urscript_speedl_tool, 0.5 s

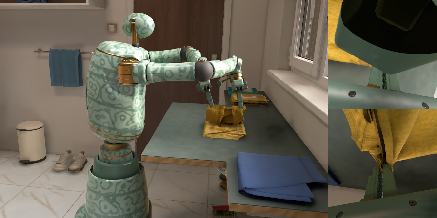R 378 357 1426, 15 92 -35, 14 33 93, 5. L 239 357 1455, 28 89 -35, -16 -32 -93, 3. Base. Camera 1289, 0 26 97, 100 -1 0

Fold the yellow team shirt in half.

speedl(in_tool([0.016, -0.051, 0.068, -0.12, 0.02, 0.02]), a=5) # right
rq_move(255) # right
speedl(in_tool([-0.025, 0.052, 0.067, 0.13, 0.00, 0.05]), a=5) # left
rq_move(255) # left
set_base([0.000, 0.000, 0.000])
